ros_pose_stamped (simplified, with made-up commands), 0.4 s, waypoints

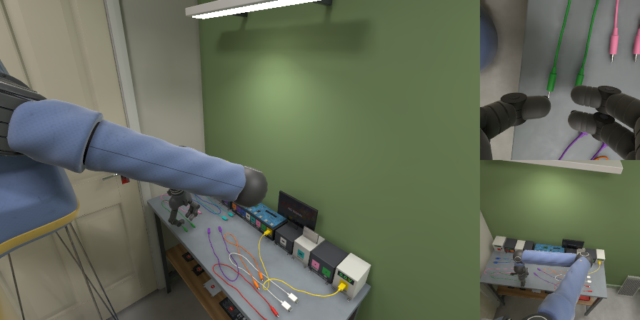R 575 -75 65, 16 0 -99, 99 -2 16, 19, tips 0 -21 159, 15 20 160, -15 20 160. Base. Camera 36 -882 814, 69 60 -41, 66 -75 1
pose: {position: {x: 0.5754, y: -0.0755, z: 0.0652}, orientation: {x: 0.711, y: 0.698, z: 0.059, w: 0.056}}
gripper: {position: 0.0191}
thumb: {thumb_x: 0.0000, thumb_y: -0.0213, thumb_z: 0.1587}
index: {index_x: 0.0152, index_y: 0.0204, index_z: 0.1602}
middle: {middle_x: -0.0152, middle_y: 0.0201, middle_z: 0.1600}
base: {forward: 0.0000, left: 0.0000, turn_left: 0.000}

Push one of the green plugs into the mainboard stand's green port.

pose: {position: {x: 0.5735, y: -0.0569, z: 0.0185}, orientation: {x: 0.712, y: 0.694, z: 0.072, w: 0.077}}
gripper: {position: 0.0193}
thumb: {thumb_x: 0.0000, thumb_y: -0.0212, thumb_z: 0.1587}
index: {index_x: 0.0152, index_y: 0.0206, index_z: 0.1604}
middle: {middle_x: -0.0152, middle_y: 0.0203, middle_z: 0.1601}
base: {forward: 0.0000, left: -0.0001, turn_left: -0.001}
